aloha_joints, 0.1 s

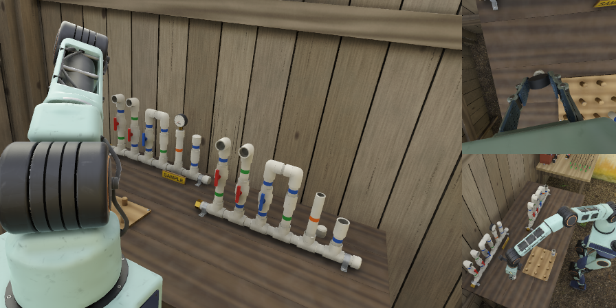R joints -44 65 17 47 -23 65 49, 498 529 126, 14 1 -99, 20 -98 1, 47. Torso joints 395. Base. Camera -177 -302 564, 85 36 -37, 43 -89 12
[-0.771, 1.130, 0.297, 0.824, -0.409, 1.132, 0.848, 0.34, 0.395, 0.000, 0.000, 0.000]

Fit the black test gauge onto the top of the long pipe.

[-0.731, 1.007, 0.295, 0.924, -0.382, 1.155, 0.825, 0.27, 0.394, 0.000, 0.000, 0.000]
